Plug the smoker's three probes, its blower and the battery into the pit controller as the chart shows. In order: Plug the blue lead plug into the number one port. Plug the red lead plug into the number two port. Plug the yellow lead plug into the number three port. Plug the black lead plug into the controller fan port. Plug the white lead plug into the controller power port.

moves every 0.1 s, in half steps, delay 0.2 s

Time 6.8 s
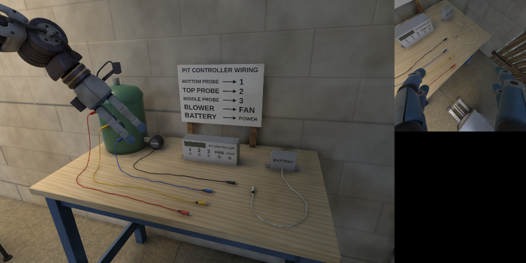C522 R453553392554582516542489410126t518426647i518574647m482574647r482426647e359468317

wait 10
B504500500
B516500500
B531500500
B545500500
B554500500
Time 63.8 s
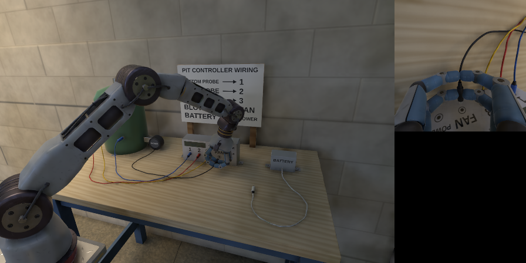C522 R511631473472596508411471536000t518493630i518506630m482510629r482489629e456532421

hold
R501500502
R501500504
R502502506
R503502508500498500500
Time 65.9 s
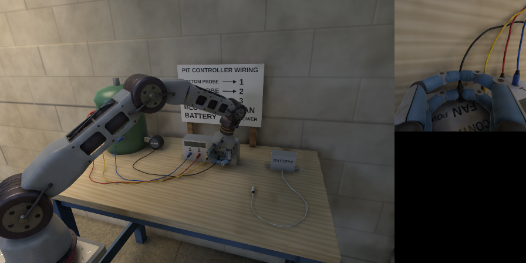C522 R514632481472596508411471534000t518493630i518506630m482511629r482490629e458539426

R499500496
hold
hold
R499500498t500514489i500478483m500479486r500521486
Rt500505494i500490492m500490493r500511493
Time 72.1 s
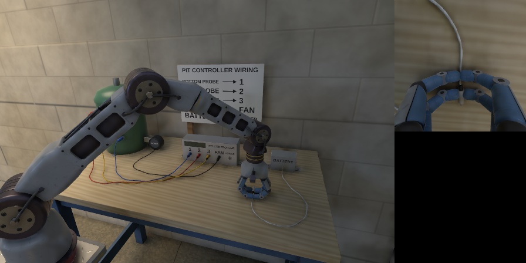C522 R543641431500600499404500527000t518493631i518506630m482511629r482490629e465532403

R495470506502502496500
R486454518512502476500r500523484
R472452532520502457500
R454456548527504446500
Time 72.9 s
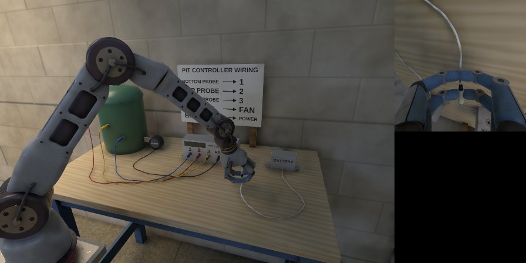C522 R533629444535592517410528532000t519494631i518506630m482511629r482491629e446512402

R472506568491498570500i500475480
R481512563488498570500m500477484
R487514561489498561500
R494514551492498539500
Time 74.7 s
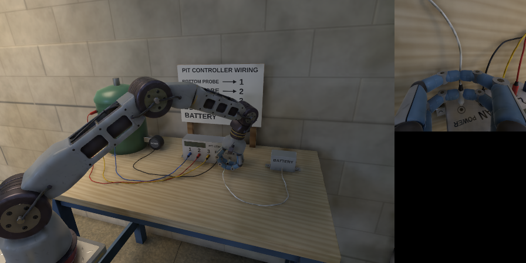C522 R523632470472596509410471532000t519494631i518506631m482511629r482490629e463540420

R503500510
R503500510
R503500510
R504500512
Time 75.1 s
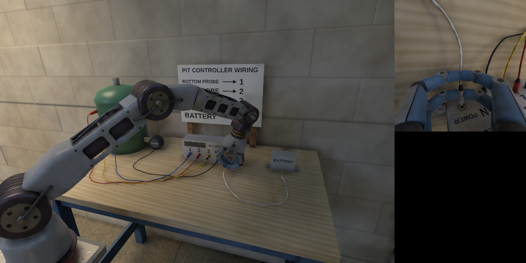C522 R524633472472596508410471532000t519494631i518506631m482511629r482490629e464543422

R504500512
R504500512
R504500515
R505500516
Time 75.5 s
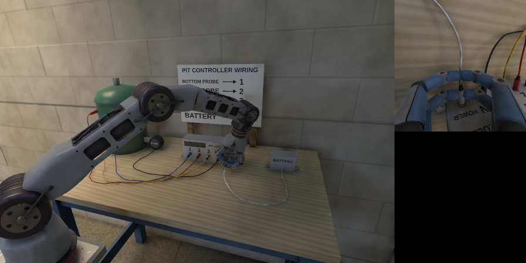C522 R525632474472596508410471532000t519494631i518506631m482512629r482491629e464544422

hold
hold
R501500502
R499500496
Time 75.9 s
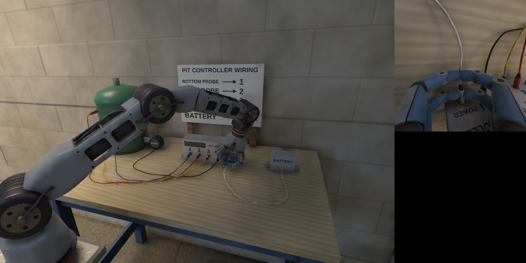C522 R525632475472596509410471532000t519494631i518506631m482512629r482491629e465546423

hold
hold
R499502498i500475480m500477485
R500502500t500510491i500483486m500483489r500516489
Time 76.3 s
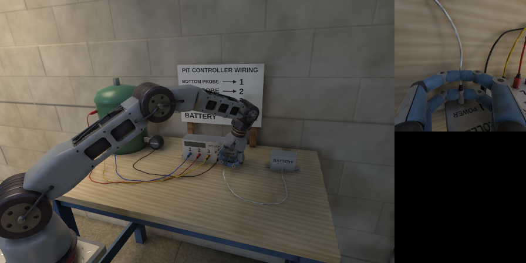C522 R525632475472596509410471532000t519494631i518506631m482512629r482491629e464545423

Rt500498497i500498495m500496497r500503497
Rt500489500i500510499m500505501r500493501
Rt500488501i500513501m500507502r500491502
Rt500490502i500513502m500507502r500490502
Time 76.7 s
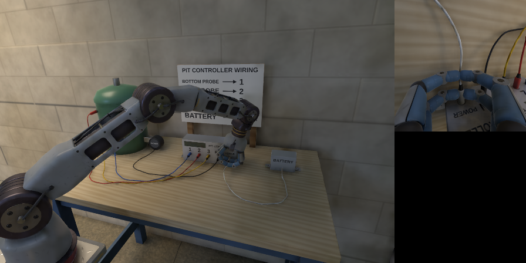C522 R525632475472596509410471532000t519493630i518506630m482512629r482490629e465545423

Rt500496500i500506501r500495501
R500496500t500501500i500501500m500500501r500499500
R503482498t500498500i500502500m500502500r500498500
R505466491500500497500t500495500i500504500m500504500r500496500
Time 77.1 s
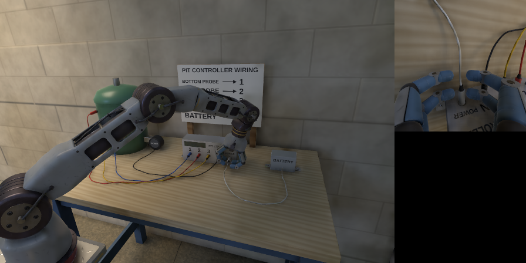C522 R525633475472596509410471532021t519481631i518518631m482519631r482481631e465545423

R503446478504502479500
R497432464509504460500i500503500
R486426453511504449500
R477436447510504444500
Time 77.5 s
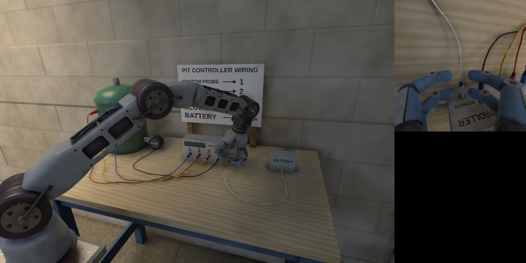C522 R526626473478597510409476532027t519478630i518521631m482522631r482478631e462538420

R469438443510504444500
R460438435510504451500
R458446436508504461500
R468460452506502475500
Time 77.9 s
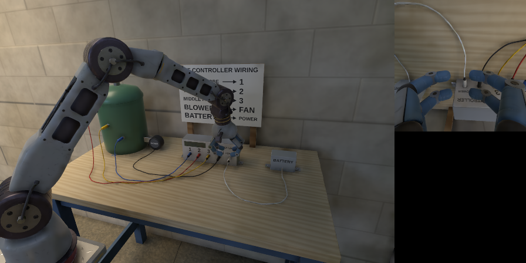C522 R523612462517597518407510535030t519477630i518523631m482523631r482477631e439509407

R481480472501502489500
hold
R498500497500500500500
hold
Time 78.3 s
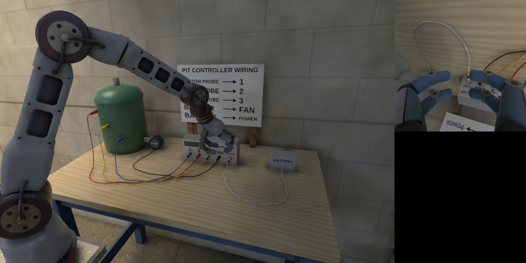C522 R516603452536591521411527537030t519477630i518523631m482523631r482477631e423498397

hold
hold
hold
hold
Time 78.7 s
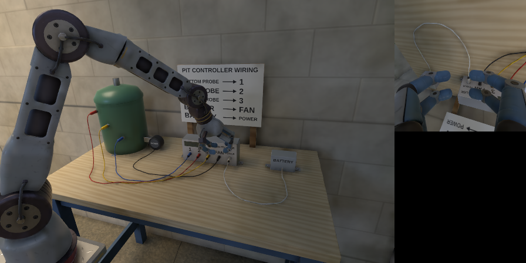C522 R516603451537591521411527537030t519477630i518523631m482523631r482477631e422497397

hold
hold
hold
hold
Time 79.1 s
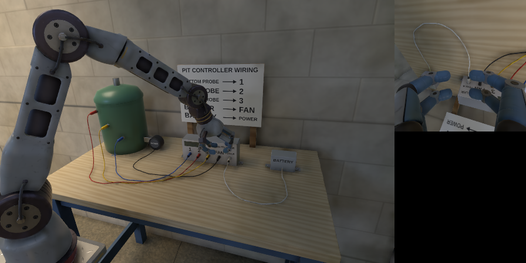C522 R516603451536591521411527537030t519477630i518523631m482523631r482477631e422497397

hold
hold
hold
hold
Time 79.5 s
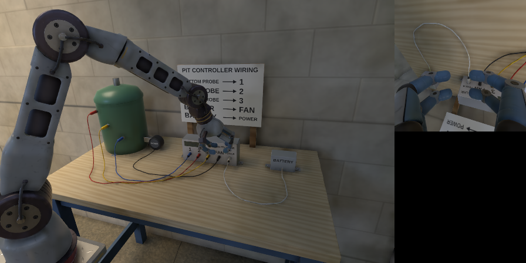C522 R516603451536591521411527537030t519477630i518523631m482523631r482477631e422498397

done
